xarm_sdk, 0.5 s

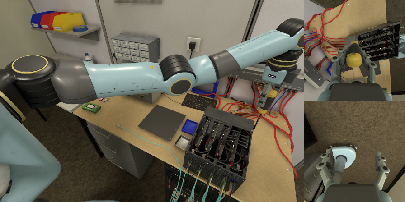R 507 -241 803, -6 0 -100, 0 -100 0, 104. L 547 670 1051, 8 5 -100, -37 -93 -8, 31. Camera 423 132 1419, -42 63 -65, 86 51 -6
right.set_servo_cartesian([506.8, -241.2, 803.5, 179.9, 3.2, -0.1])
right.set_gripper_position(850)
left.set_servo_cartesian([547.1, 669.9, 1051.4, -175.7, -3.5, -21.9])
left.set_gripper_position(257)

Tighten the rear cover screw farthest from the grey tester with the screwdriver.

right.set_servo_cartesian([506.8, -241.2, 803.3, 179.9, 3.2, -0.1])
left.set_servo_cartesian([551.6, 660.5, 1052.3, -179.4, -4.7, 44.4])
left.set_gripper_position(0)
